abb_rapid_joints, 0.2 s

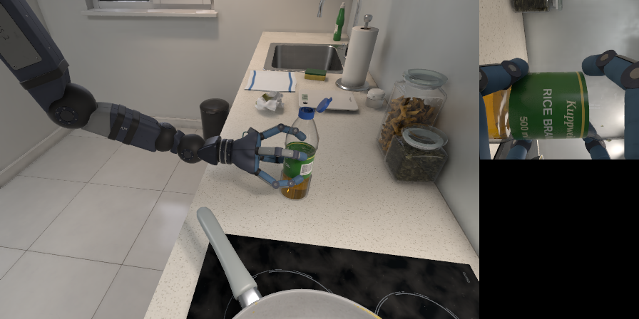R joints -6 7 62 26 20 54, 542 -78 112, 95 -31 0, -22 -67 70, 82, tips 0 -51 146, 47 -7 146, -6 47 146, -48 4 146. Torso joints 628. Base. Camera 338 -560 488, 11 79 -60, 99 -15 -1
MoveAbsJ [-6.0,6.7,61.8,25.8,19.8,54.4], vmax, fine, tool0;
g_MoveTo 81.5;
Set_thumb [0.0,-51.0,146.3];
Set_index [47.2,-6.7,146.2];
Set_middle [-5.6,46.5,146.3];
Set_ring [-47.7,3.6,146.3];
Set_torso [627.9];
Set_base [0.0,0.0,0.0];

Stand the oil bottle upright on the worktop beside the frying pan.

MoveAbsJ [-6.1,7.5,59.0,26.1,21.0,54.9], vmax, fine, tool0;
g_MoveTo 66.7;
Set_thumb [0.0,-41.8,144.7];
Set_index [27.3,0.2,142.3];
Set_middle [-0.4,27.0,142.3];
Set_ring [-28.1,-0.1,142.3];
Set_base [0.0,0.1,0.0];
